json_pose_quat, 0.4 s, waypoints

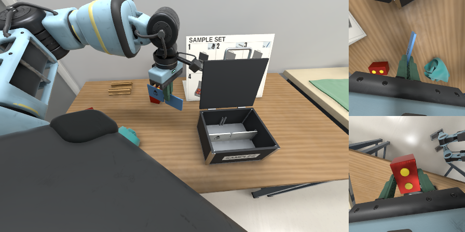R 416 -297 264, 6 5 -100, -94 33 -4, 50. L 442 265 165, 0 -1 -100, -100 -4 0, 3. Base. Head 36 50. Camera 177 45 464, 52 38 -77, 59 -81 0
{"right": {"position": [0.416, -0.297, 0.264], "rotation": [0.038, -0.579, 0.814, 0.002], "gripper": 0.050}, "left": {"position": [0.442, 0.265, 0.165], "rotation": [0.002, 0.722, -0.692, 0.002], "gripper": 0.003}, "base": [0.000, 0.000, 0.000], "head": [0.628, 0.873]}

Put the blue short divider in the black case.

{"right": {"position": [0.415, -0.297, 0.265], "rotation": [0.038, -0.580, 0.814, 0.002], "gripper": 0.040}, "left": {"position": [0.439, 0.102, 0.180], "rotation": [0.002, 0.585, -0.811, 0.005], "gripper": 0.000}, "head": [0.625, 0.872]}
